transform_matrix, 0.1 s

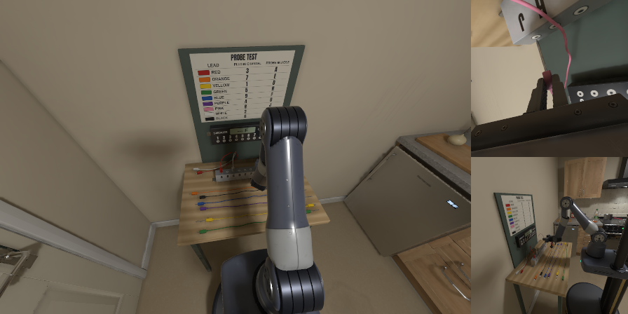R 588 -125 995, 82 -48 -30, 51 86 0, 12. Base. Head -8 45. Camera 22 142 1609, 70 -10 -71, -14 -99 0
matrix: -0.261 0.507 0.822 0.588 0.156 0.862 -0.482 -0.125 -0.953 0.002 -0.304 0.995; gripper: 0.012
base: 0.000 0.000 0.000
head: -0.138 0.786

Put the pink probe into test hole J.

matrix: -0.261 0.507 0.822 0.588 0.155 0.862 -0.482 -0.124 -0.953 0.002 -0.304 0.987; gripper: 0.000
head: -0.137 0.787
